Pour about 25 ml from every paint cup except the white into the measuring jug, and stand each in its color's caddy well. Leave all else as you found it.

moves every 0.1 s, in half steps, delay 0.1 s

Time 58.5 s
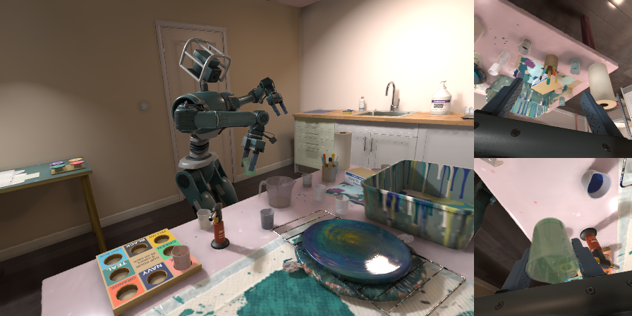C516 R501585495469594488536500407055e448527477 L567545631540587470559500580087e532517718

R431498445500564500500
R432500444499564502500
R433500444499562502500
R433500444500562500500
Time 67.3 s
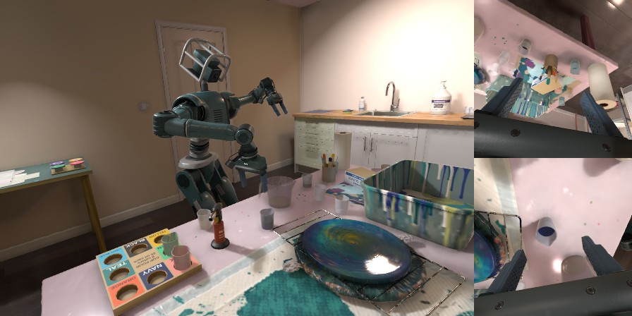C516 R515596468511598514424499565083e437531476 L567545631540587471559500580087e532518718

R539566516497506501503e546510502
R523570508
R507568503
R500552500
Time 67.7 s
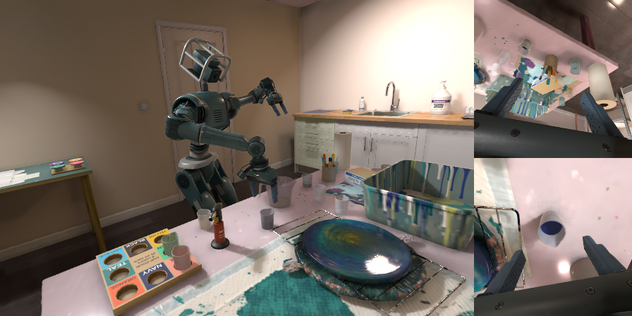C516 R521611471511599513425499567086e445534477 L567545631540587471559500580087e532518718

R498534499
R500516500
R500504500500502500500
hold
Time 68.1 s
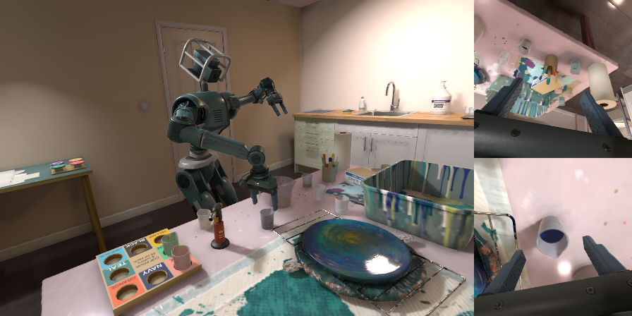C516 R521615471511599513426500567086e446536477 L567545631540587470559500580087e532518718

hold
R502506501500498500497
R504514502501496498493
R507528503501494498500
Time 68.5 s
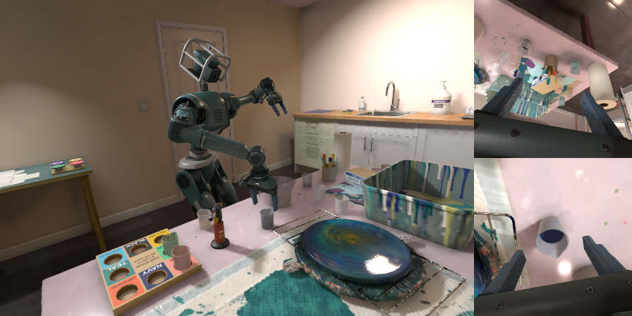C516 R521617471511598513425500566079e446536477 L567545631540587470559500580087e532518718

R511538505498492499495
R512546508498494499500
R507552508500496500497
R506548507
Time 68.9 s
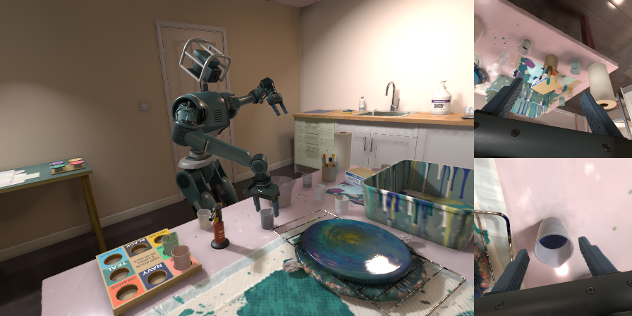C516 R523626472511598513422500563071e450540478 L567545631540587470559500580087e532518718

R506542505500500500493
R503530504
R503518504
hold
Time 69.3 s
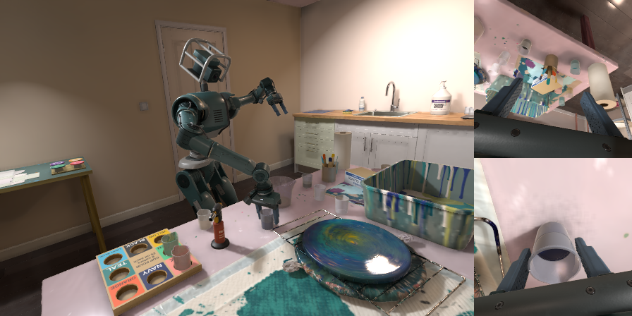C516 R524633473511598514422500563064e453544480 L567545631540587470559500580087e532518718

R500502500
R500500500500500500493
hold
R500500500500500500493
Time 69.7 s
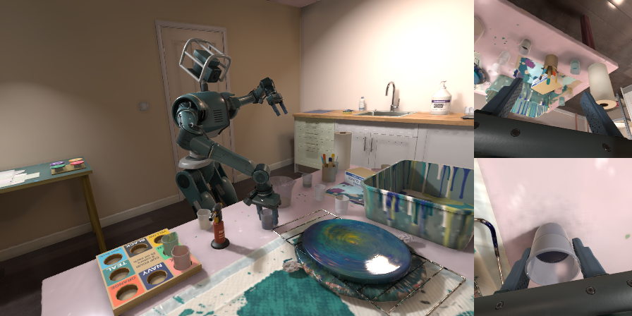C516 R524633473511598513422500563057e453544480 L567545631540587470559500580087e532518718

hold
hold
hold
R500500500500500500493
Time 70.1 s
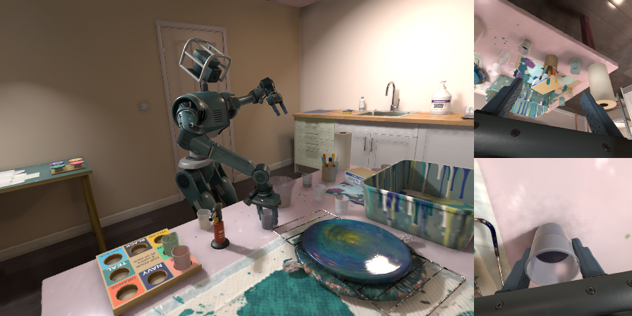C516 R524633473511598513422500563055e453544480 L567545631540587470559500580087e532518718

hold
hold
R500492500
R500482500
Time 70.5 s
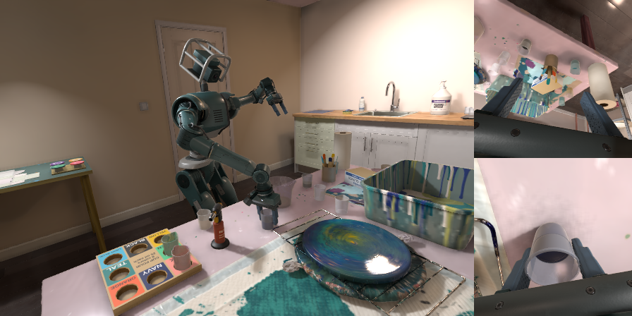C516 R524633473511598513422500563055e453544480 L567545631540587471559500580087e532518718

R501464498
R500448500
R500426500
R500410500500498500500
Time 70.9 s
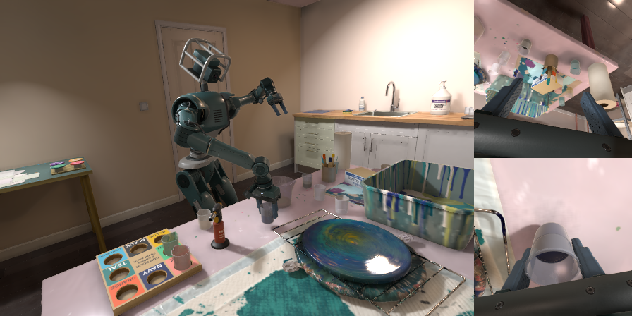C516 R524622473511598513422500563055e450539478 L567545631540587471559500580087e532518718

R503406504500494500500
R505412509500488500500
R508428517500476500500
R510448525500464500500
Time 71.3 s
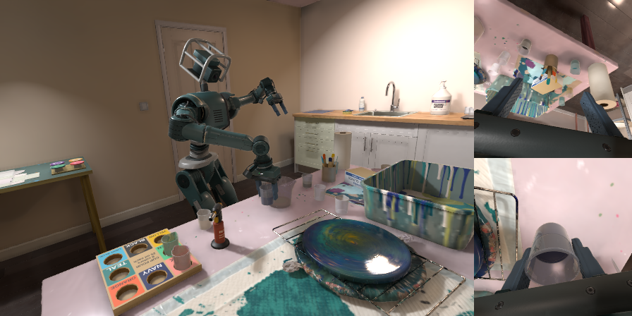C516 R525604475510598514416501555055e447533477 L567545631540587470559500580087e532518718

R517470534502454501500e525486503
R519484540502446501500
R518494542500440500500
R520498542500440500500
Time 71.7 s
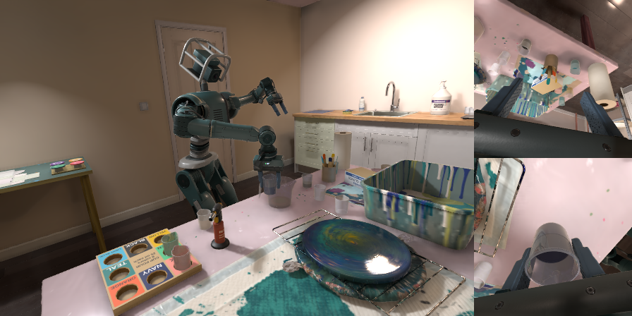C516 R528599483503598517402500519055e453532478 L567545631540587471559500580087e532517718

R520498542500440500500
R520496542500438500500
R520496542501438498500
R521498541501440498500
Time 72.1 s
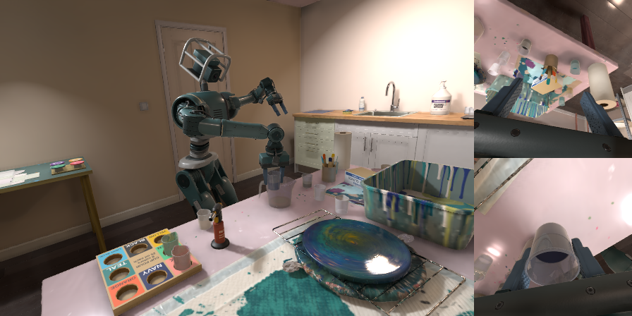C516 R533599492496598517404500473055e462532480 L567545631540587471559500580087e532517718

R521498541500440500500
R521498541498438499500
R521496541498438499500
R521496541500440500500
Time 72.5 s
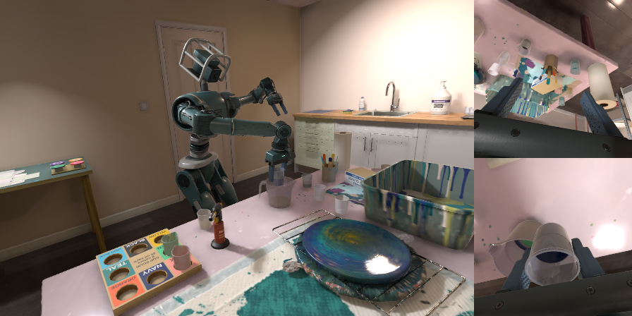C516 R537598501489599513426500433055e470533484 L567545631540587471559500580087e532517718

R519498540500440500500e543492520
R521498541500440500500
R521496541500438500500
R522496539500438500500
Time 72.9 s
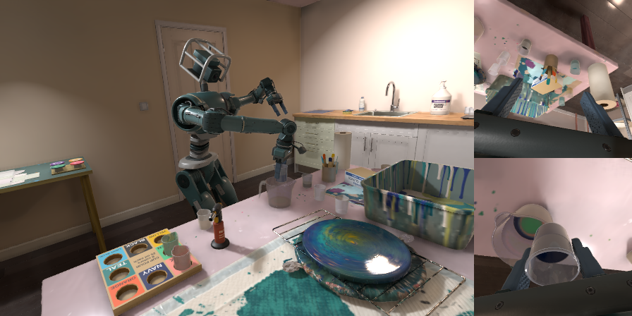C516 R542598510484598506463500407055e479532488 L567545631540587471559500580087e532518718

R522498539501440498500
R522498539501440498500
R522496539500440500500
R521496536500444500500
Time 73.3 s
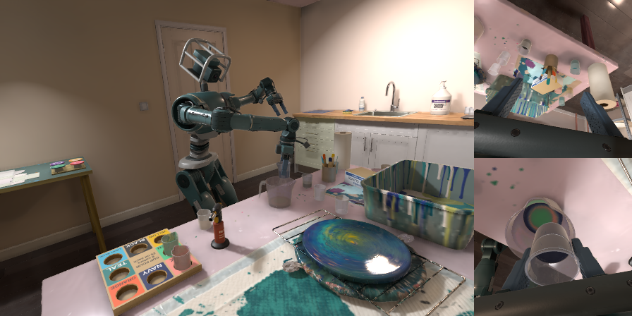C516 R547597518483598499508500400055e487531494 L567545631540587471559500580087e532518718

R519498531500452500500
R513498524500462500500
R510498516500476500500
R507500510500486500500
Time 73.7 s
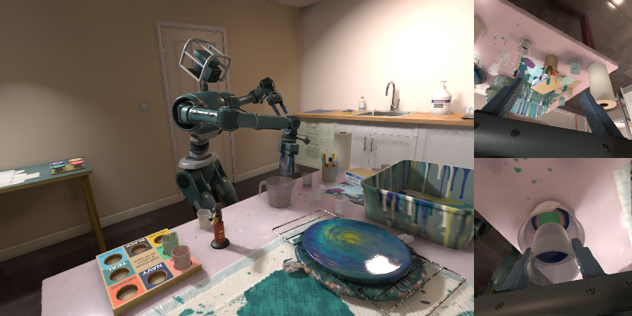C516 R550597524484598494536500407055e491531498 L567545631540587471559500580087e532518718

hold
hold
hold
R499500502503500493500
